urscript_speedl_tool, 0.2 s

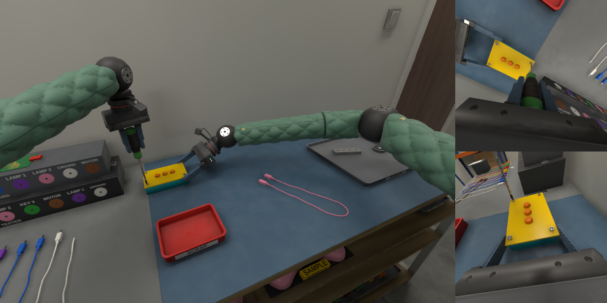R -184 454 645, -81 47 -35, -39 0 92, 100. L -294 302 561, 0 100 0, -77 0 -64, 29. Base. Camera 487, -2 51 86, 100 4 0

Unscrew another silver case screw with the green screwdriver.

speedl(in_tool([0.000, 0.000, 0.000, 0.00, 0.00, 0.00]), a=5) # right
rq_move(52) # right
speedl(in_tool([-0.002, -0.004, 0.018, 0.00, 0.01, 0.08]), a=5) # left
rq_move(231) # left
set_base([0.000, 0.000, 0.00])
